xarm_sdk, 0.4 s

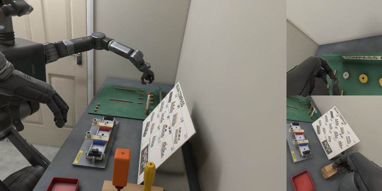R 518 -350 312, 0 0 -100, 64 77 0, 64, tips 14 7 124, 21 86 126, 4 87 126, -13 87 122, -27 89 109. L 547 525 103, 0 1 -100, -55 -84 0, 8, tips 18 -30 107, 18 -62 109, 7 -44 64, -10 -42 58, -22 -42 52. Base. Camera 846 -651 593, -23 87 -43, 94 31 11
right.set_servo_cartesian([518.1, -350.0, 312.4, 180.0, 0.0, 140.5])
right.set_gripper_position(569)
right.move_thumb(14.4, 7.1, 124.4)
right.move_index(20.9, 86.1, 125.9)
right.move_middle(3.8, 86.6, 125.5)
right.move_ring(-12.8, 87.1, 121.5)
right.move_little(-27.1, 89.0, 108.9)
left.set_servo_cartesian([547.0, 525.3, 103.3, -179.7, 0.2, -33.3])
left.set_gripper_position(71)
left.move_thumb(18.2, -30.2, 106.8)
left.move_index(17.8, -61.9, 108.7)
left.move_middle(6.6, -44.5, 64.0)
left.move_ring(-10.4, -41.5, 57.6)
left.move_little(-21.7, -41.6, 51.9)
base.move(0.0, 0.0, 0.0)

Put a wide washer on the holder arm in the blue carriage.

right.set_servo_cartesian([518.3, -350.0, 312.4, 179.9, 0.1, 140.5])
right.set_gripper_position(567)
right.move_thumb(14.7, 6.7, 124.3)
right.move_index(20.9, 86.0, 125.9)
right.move_middle(3.8, 86.7, 125.5)
right.move_ring(-12.8, 87.2, 121.5)
right.move_little(-27.5, 89.0, 109.0)
left.set_servo_cartesian([528.7, 424.6, 102.2, -180.2, 0.0, -53.4])
left.set_gripper_position(0)
left.move_thumb(17.5, -33.3, 104.9)
left.move_index(18.9, -56.3, 106.1)
left.move_middle(6.6, -44.6, 64.0)
left.move_ring(-10.6, -41.7, 57.5)
left.move_little(-21.1, -40.7, 52.4)
base.move(0.0, -0.1, 0.0)
